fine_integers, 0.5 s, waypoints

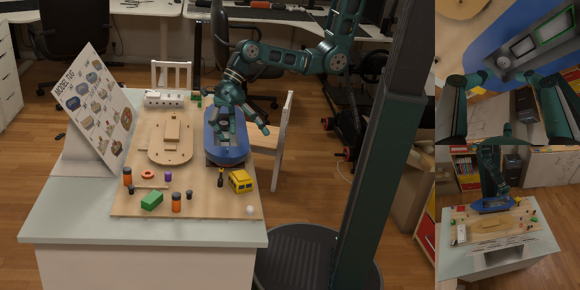R 340 204 109, -18 10 -98, -73 -68 6, 101, tips 0 -37 152, 22 13 152, -99 57 134. Base. Camera 105 1292 716, 21 -84 -51, -96 -28 6
34018,20417,10937,-28419,12444,3287,10103,0,-3673,15248,2183,1260,15249,-9917,5725,13382,0,0,0

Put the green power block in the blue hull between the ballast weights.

34786,21995,11480,-28563,12208,3110,8901,0,-4273,15248,3686,2162,15249,-6317,3625,15282,2,0,-2
